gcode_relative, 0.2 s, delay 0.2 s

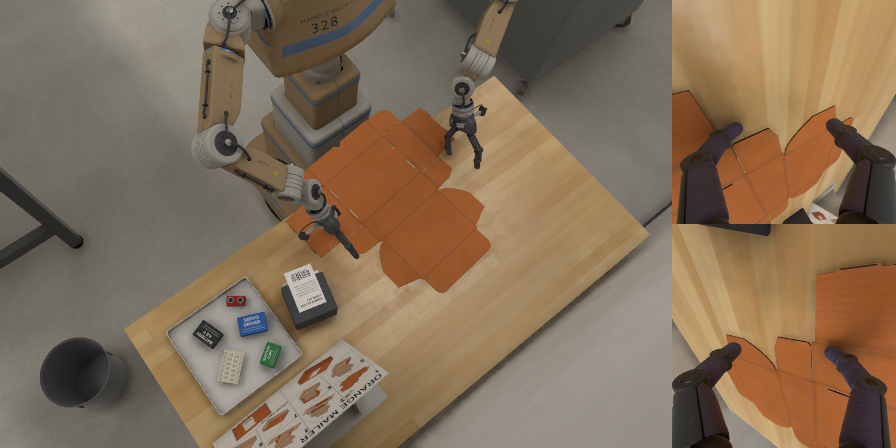R 500 -290 45, 51 19 -84, -86 10 -50, 94, tips 0 -57 146, 0 54 147. L 499 151 44, 51 -21 -84, 86 6 51, 94, tips 0 56 146, 0 -55 147. Base. Camera 877 -662 1613, -26 23 -94, 61 79 3

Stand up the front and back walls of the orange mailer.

T1 G91 G1 X-2.6 Y-1.2 Z0.6 A0.0 B0.0 C0.0 S96.5
T1 M100 (index) 0.0 1.1 -0.6
T2 G91 G1 X0.0 Y0.0 Z0.0 A0.0 B0.0 C0.0 S95.1
